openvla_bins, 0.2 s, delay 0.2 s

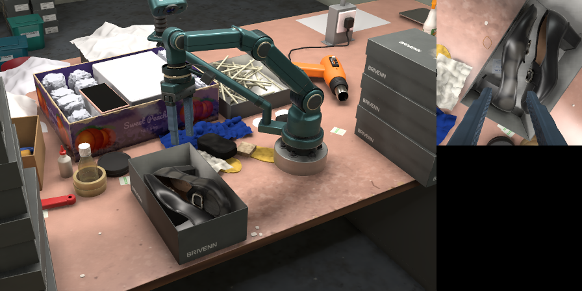R -86 -24 1262, 5 91 40, -54 36 -76, 48. Camera 850, 1 -84 -55

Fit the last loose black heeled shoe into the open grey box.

done
